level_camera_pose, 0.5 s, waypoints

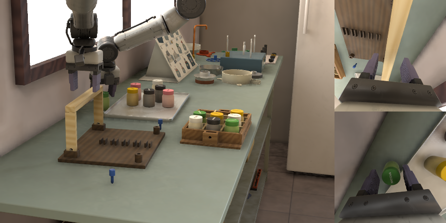R -225 477 1964, -14 96 24, 87 0 50, 58. L -229 360 1559, 0 100 0, -98 0 18, 55. Base. Camera 539, 0 27 96, 100 -2 0
R444619741486596524587500550058 L443590640500600500402500518055 B500500500

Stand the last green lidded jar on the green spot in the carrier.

R444619741486596523587500550033
